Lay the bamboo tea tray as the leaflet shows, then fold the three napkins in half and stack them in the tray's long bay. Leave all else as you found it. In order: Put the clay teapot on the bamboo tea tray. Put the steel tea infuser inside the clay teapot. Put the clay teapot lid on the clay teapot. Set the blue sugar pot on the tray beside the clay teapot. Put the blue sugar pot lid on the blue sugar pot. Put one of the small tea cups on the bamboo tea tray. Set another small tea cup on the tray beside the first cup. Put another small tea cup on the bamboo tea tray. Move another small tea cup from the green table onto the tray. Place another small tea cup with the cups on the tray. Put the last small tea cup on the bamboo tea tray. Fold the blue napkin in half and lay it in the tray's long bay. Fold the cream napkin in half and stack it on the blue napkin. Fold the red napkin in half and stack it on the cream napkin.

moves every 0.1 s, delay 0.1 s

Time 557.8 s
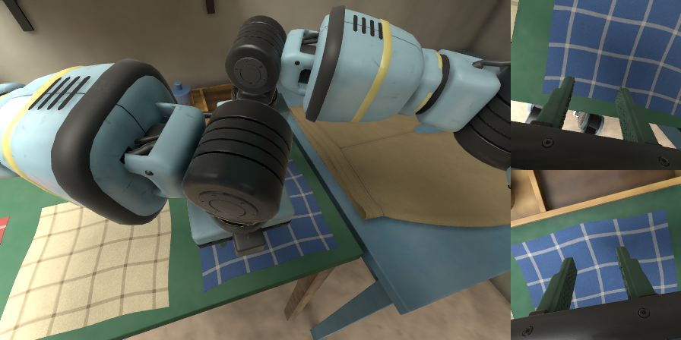C549 R498590337494598519596500529046e574541302 L497590291494598520596500529048e425539291 E495549

R493519502 L525519504500500500500
R493518503e494506501 L523518504500500500497
R494513502 L518513503e517505502
R496508501 L511508502
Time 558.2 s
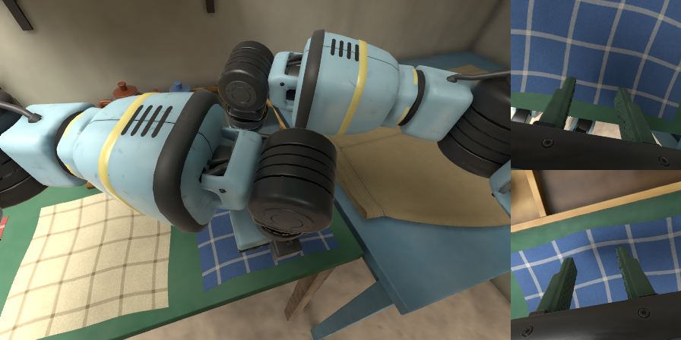C549 R495596338494598519596500529046e571543302 L506596292493598519596501529045e433542292 E495549

L505503501
R500502500
hold
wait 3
L500500501
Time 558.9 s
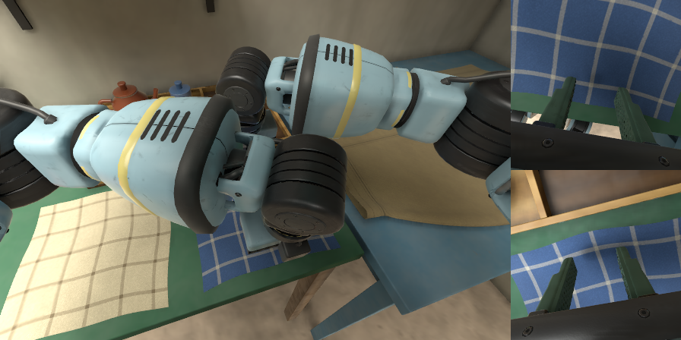C549 R495597338494598520596500529046e570544302 L508597293494598520596500529045e436543292 E495549

hold
hold
hold
R500504500 L499504500
R501509500 L498509499
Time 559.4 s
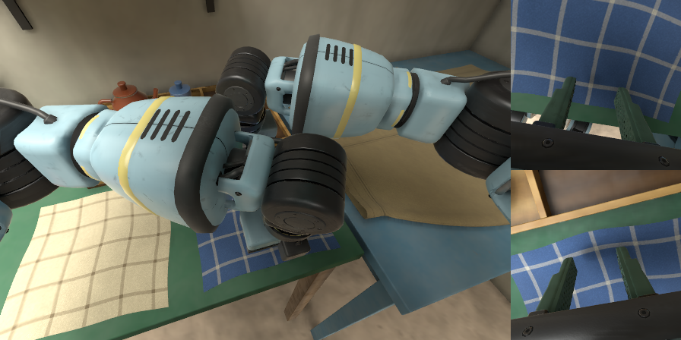C549 R495597338494598520596500529046e570544302 L508597293494598520596500529045e436543292 E495549

R501513499 L497513499
R501514499 L497514499
R501512500 L498512499
R501509500 L500508500
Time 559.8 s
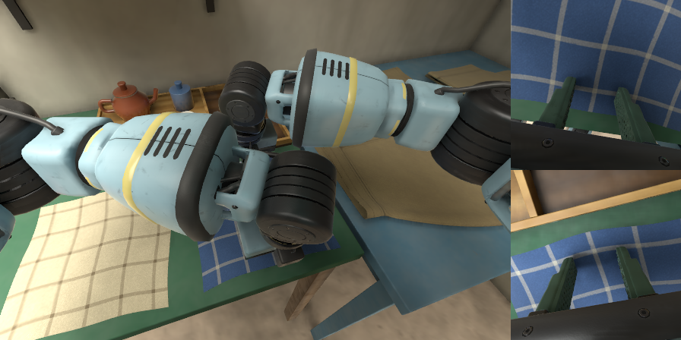C549 R495603338494598520596500529046e571547302 L507603292494598520596500529045e435546292 E495549

R500506500 L500505500
R500505500500500500497 L500504500
R500506500
hold
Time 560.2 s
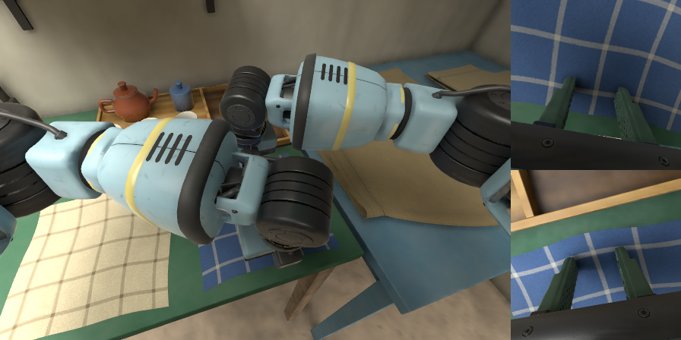C549 R495604338494598520596500529044e571547303 L507604293494598520596500529045e435547292 E495549

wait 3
R500504500500500500495 L500504500500500500495
R500503500
R500503500500500500495 L500503500499500500495
hold
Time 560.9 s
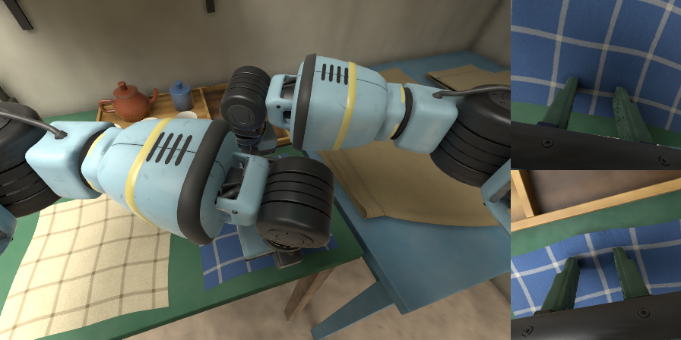C549 R495603338494598521596500529036e571547302 L507604293494598520596500529037e435547292 E495549

R500503500499500500497 L500503500500500499497
hold
L500503500500500500500
hold
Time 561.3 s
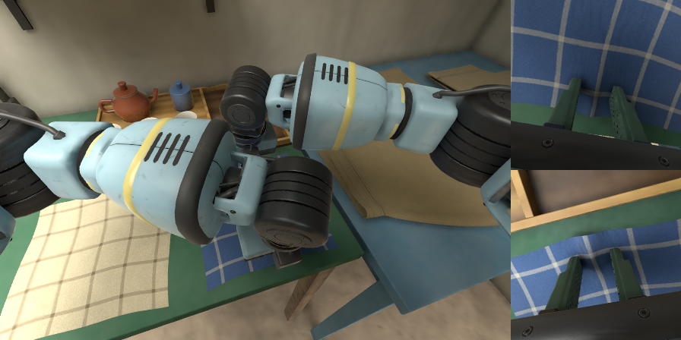C549 R495603338494598520596500529033e571547302 L507604293494598520596500529034e434547292 E495549

hold
R500500500 L500500500
hold
hold
hold
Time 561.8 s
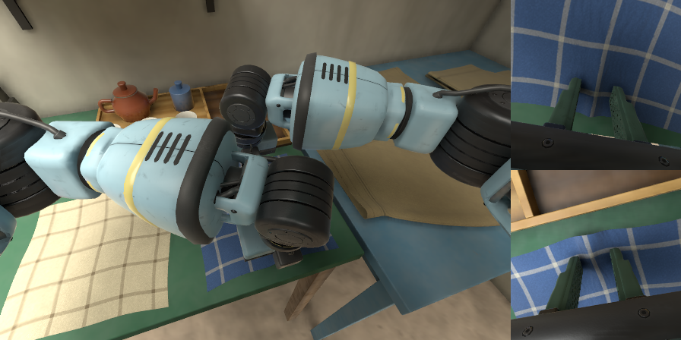C549 R495603338494598520596500529033e571547302 L507604293494598520596500529034e435547292 E495549

hold
R500502501500500500496 L500502501500500500495
hold
R500503500500500500495 L500503500500500500495
R500503500500500500495 L500503500500500500495
hold
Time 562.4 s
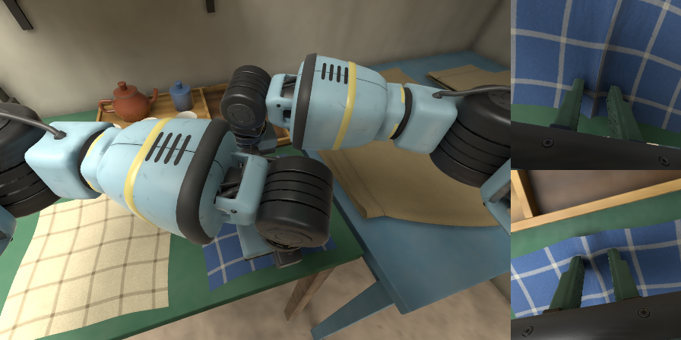C549 R495604338494598520596500529024e571547302 L507604293494598520596500529025e434547292 E495549

R499503500500500500497 L500503500500500500497
hold
hold
R500503500500500500495 L500503500500500500495
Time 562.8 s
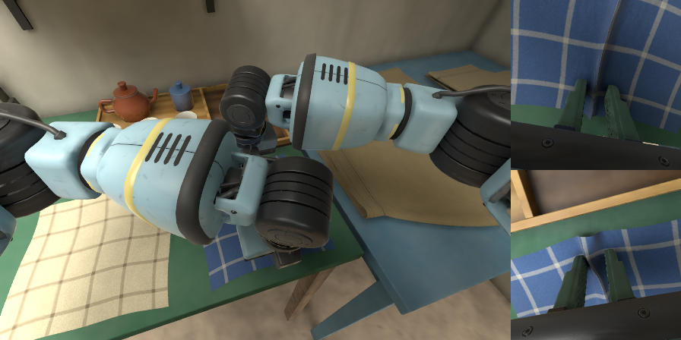C549 R495604338495598520596499529022e571547302 L507604293494598520596500529022e434547292 E495549

hold
hold
R500503500499500500495 L500503500500500500495
hold
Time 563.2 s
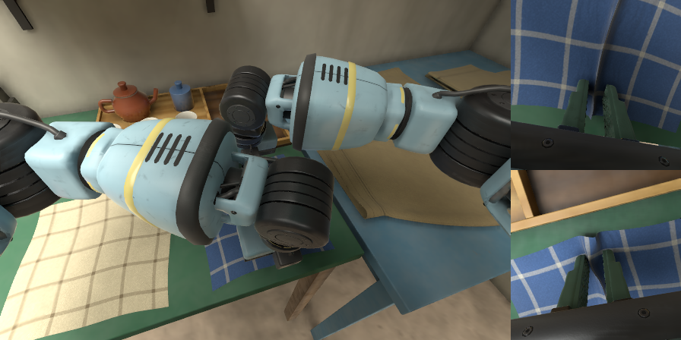C549 R495603338495598520596499529013e571547302 L507604293494598520596500529014e435547292 E495549

R500503500500500500497 L500503500499500500497
hold
hold
R500503500500500500497 L500502501500500500497
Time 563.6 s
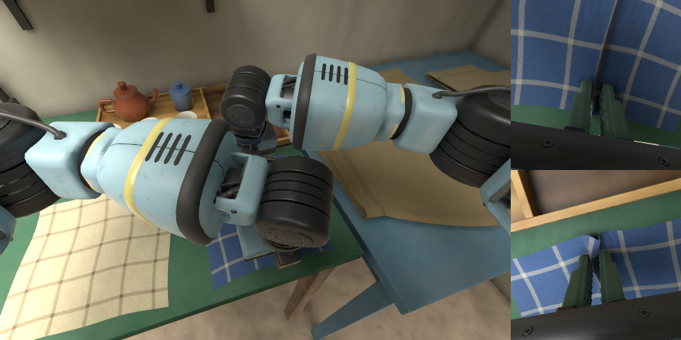C549 R495603338494598520596500528010e571547302 L507604293494598520596500529011e434547292 E495549

L500502500500500500497
R500503500499500500497 L500503500500500500497
hold
hold
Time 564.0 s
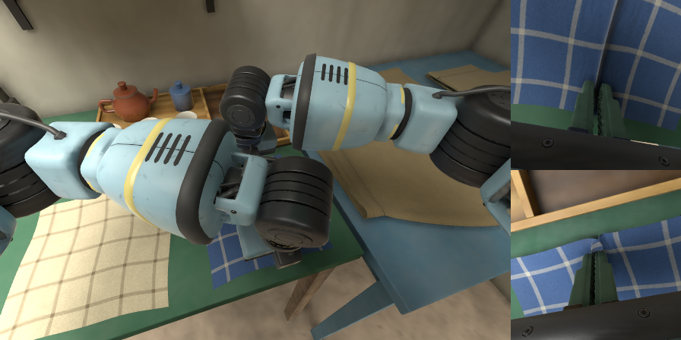C549 R495603338494598520596500528002e571548302 L507604293494598520596500529002e435547292 E495549

hold
hold
L500502501500500500497
hold
hold
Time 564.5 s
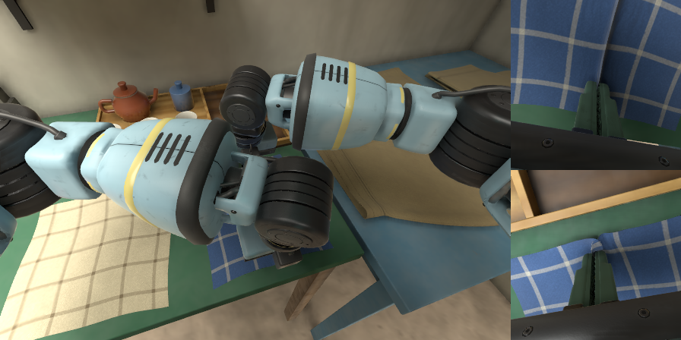C549 R495603338494598520596500528002e571548302 L507604293494598520596500529002e434547292 E495549

R500500501500500501500 L500500500500500500504
R500496501500500502500 L500496500
R500490501499500504500 L500490501
R500484500498499506500 L500484500
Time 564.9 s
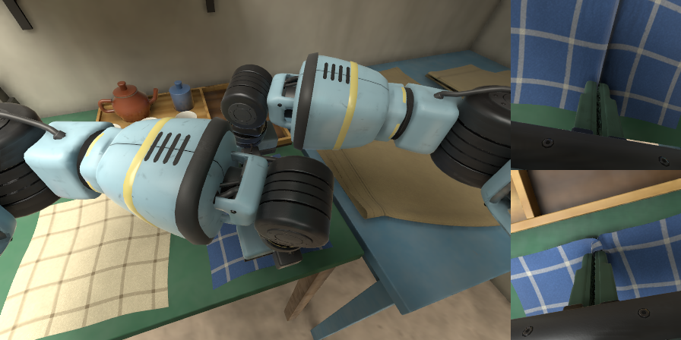C549 R495603338493598520596501528002e572547302 L507603292494598520596500529002e434547292 E495549

R500480500498499508500 L500481500
R499480500498500509500 L500480500501500500500
R498480501497500510500 L499479501502500500500
R497480501496500512500 L498479501504500500500
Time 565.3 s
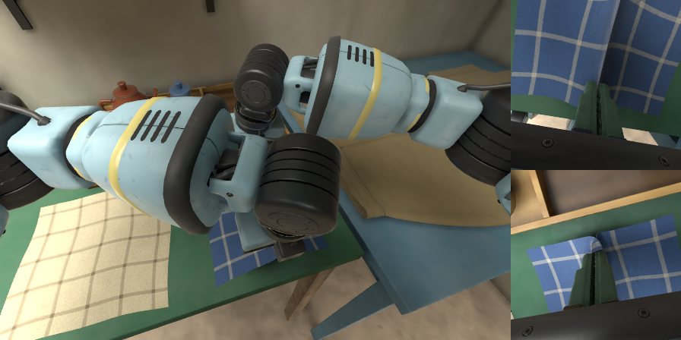C549 R495594338480597516595514529002e578546302 L507595293494598521596500529002e434542292 E495549

R497479501496500514500 L497479501505500501500
R496480501496500515500e516502497 L497480501505500501500e499482499
R496480502495500515500 L497479502505500500500e497482499
R496481502495500514500 L497480502505500500500e499476497
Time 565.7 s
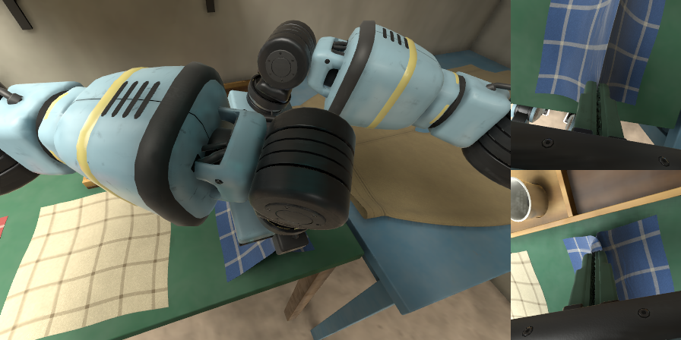C549 R493585338461592510590535527002e584547300 L506585293493596528596498529002e434534292 E495549

R496482502496500514500 L497482502505500500500e499473497
R496482502497500514500 L497483502505500500500e497476496
R497486501496500513500 L496485501504500501500
R496483502496500513500 L497483502504500501500
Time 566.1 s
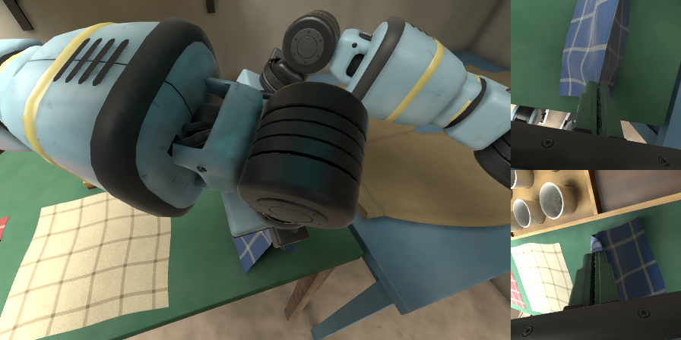C549 R492578339443582505581554525002e588551299 L504578294493593535596496529002e433525290 E495549

R496486502496500512500 L497486501503500500500e498485496
R497487502497500511500 L497487501503500500500e498482495
R497490501498500509500 L498490501e499483495
R498493501498500506500 L499494501501499500500e500487496
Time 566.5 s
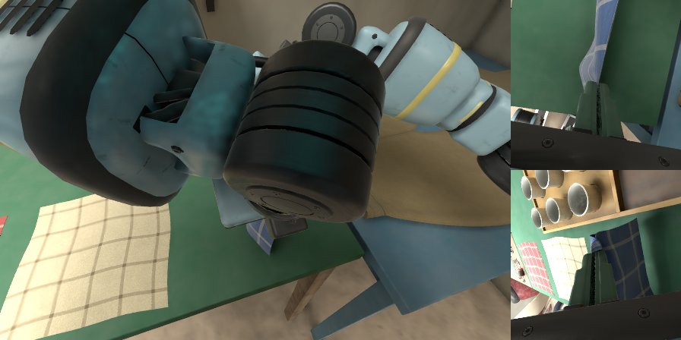C549 R490571340430572501570568522002e590554298 L503571295493591540596495529002e432518288 E495549

L499497501
hold
hold
hold
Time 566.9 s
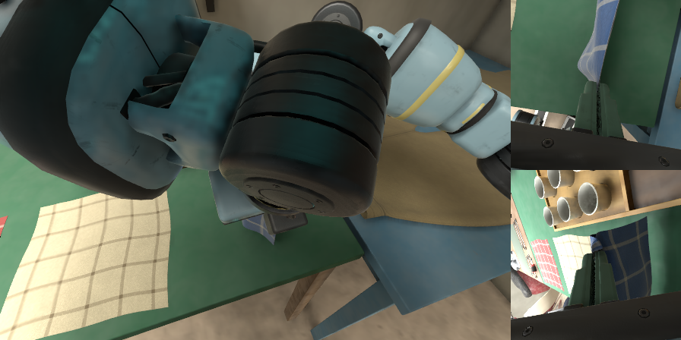C549 R490570340428569500568571521002e590554298 L503570295493591540595495529002e432517288 E495549

hold
hold
L501500499
hold
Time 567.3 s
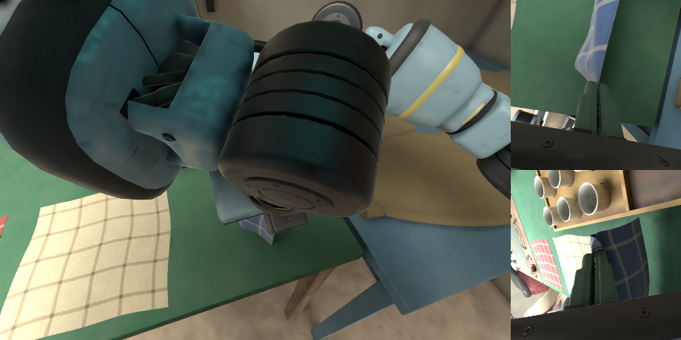C549 R490570340428569500568571521002e590554298 L503570295493591540595495529002e432517288 E495549

hold
R500500500
hold
hold
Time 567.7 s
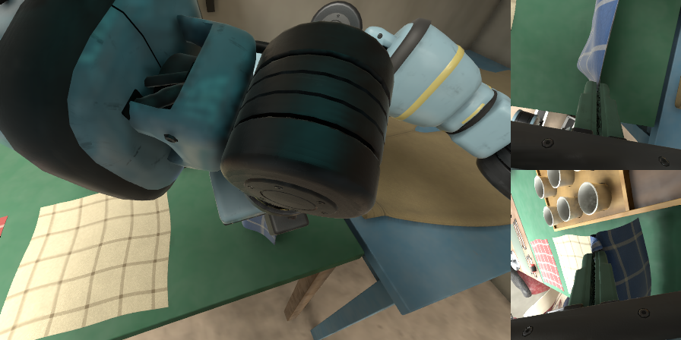C549 R490570340428569500568571521002e590554298 L503570295493591540595495529002e432517288 E495549

hold
hold
hold
hold
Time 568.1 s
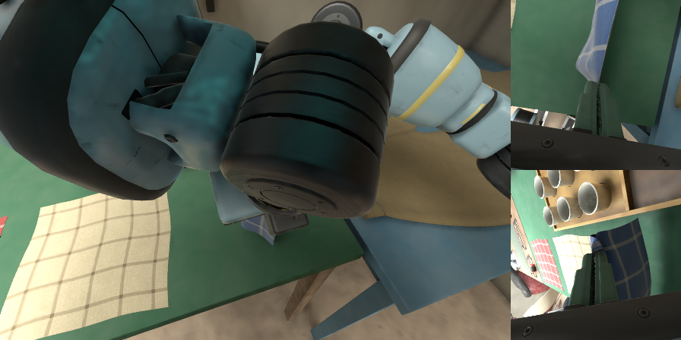C549 R490570340428569500568571521002e590554298 L503570295493591540595495529002e432517288 E495549

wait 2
B501500500
B508501500
B522504500
B537506500
B549508501
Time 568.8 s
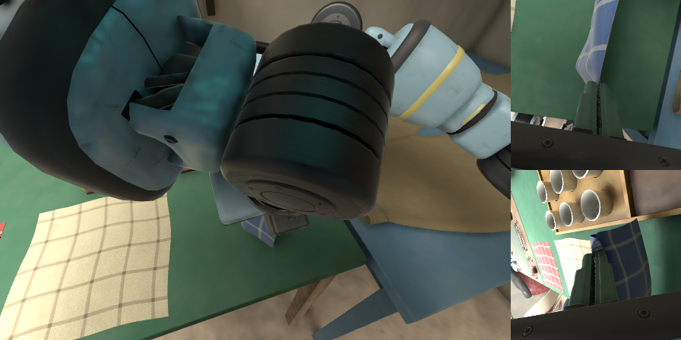C549 R490570340428569500568571521002e590554299 L503570295493591541595495529002e432517289 E495549

B555510501
B556510500
B553509500
B544507500
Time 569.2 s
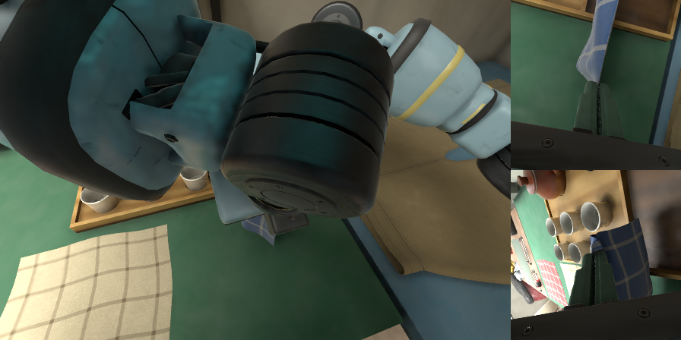C549 R490570340428569500568571521002e590554298 L503570295493591540595495529002e432517287 E495549

B531505500
B516503500
hold
hold
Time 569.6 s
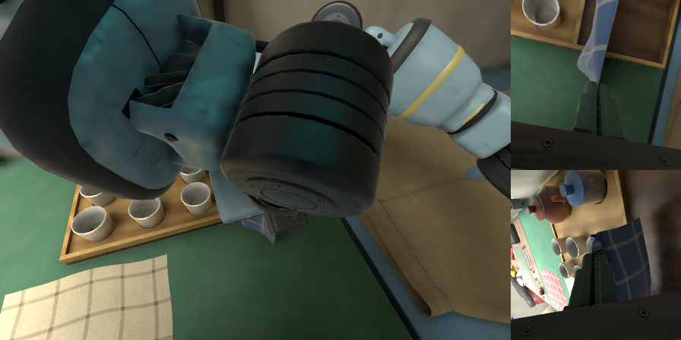C549 R490570340428569499568571521002e590554297 L503570295493591540595495529002e432517287 E495549

hold
hold
hold
hold
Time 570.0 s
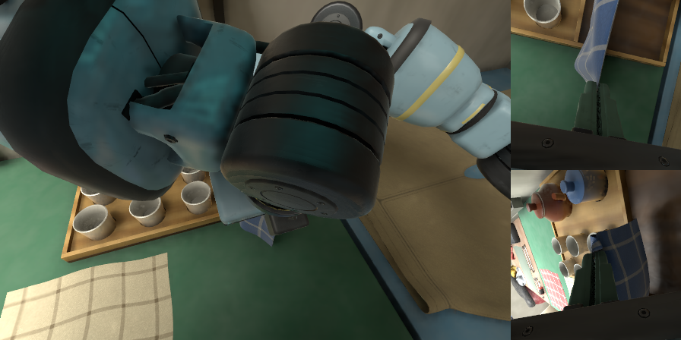C549 R490570340428569500568571521002e590554298 L503570295493591540595495529002e432517288 E495549

hold
hold
hold
R500500500
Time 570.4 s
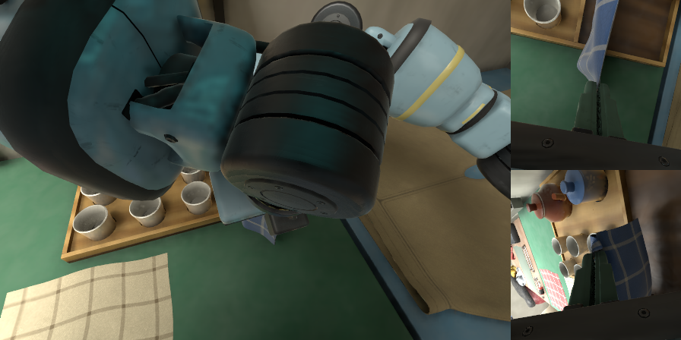C549 R490570340428569500568571521002e590554298 L503570295493591540595495529002e432517288 E495549

hold
hold
L500500500
hold
hold
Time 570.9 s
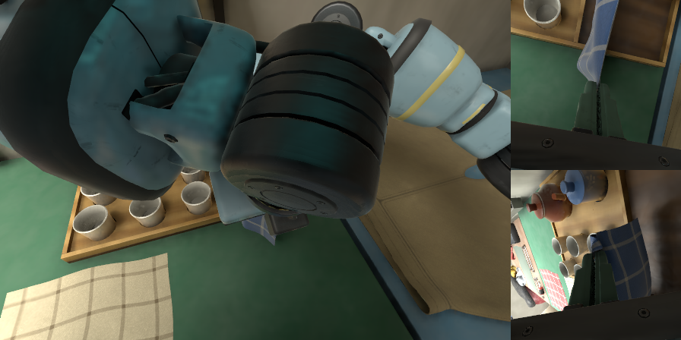C549 R490570340428569500568571521002e590554298 L503570295493591540595495529002e432517288 E495549

hold
R498500505 L498500505
R496500511 L496500511
R492500520 L493500520
R490501528 L490500528
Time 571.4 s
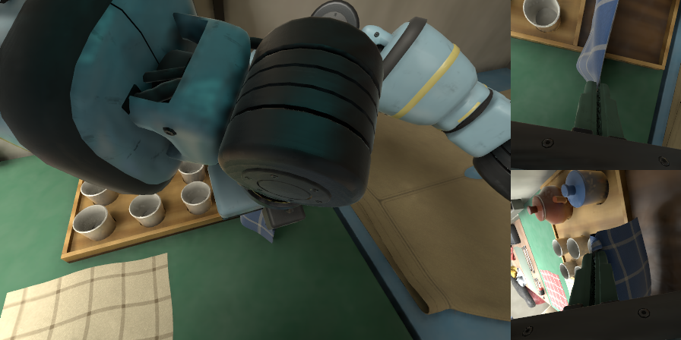C549 R489570343428569500568571521002e586554299 L502570298493591540595495529002e429518288 E495549

R488501533 L488501533
R487501534 L487501534
R487500535 L488500534e486502498
R488501534 L488500533
